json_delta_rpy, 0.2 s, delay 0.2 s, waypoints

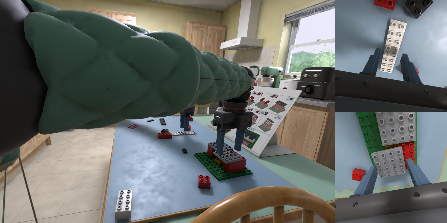R 903 140 87, 0 0 -100, 88 48 0, 62. L 756 443 46, 0 0 -100, -37 93 0, 42. Camera 761 -355 309, -11 97 -22, 99 12 3

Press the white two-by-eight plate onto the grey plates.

{"right": {"position": {"x": -4.0, "y": -0.6, "z": -2.0}, "rotation": {"roll": 0.0, "pitch": 0.1, "yaw": 0.4}, "grip": 0.63}, "left": {"position": {"x": -0.8, "y": 0.5, "z": -0.1}}}
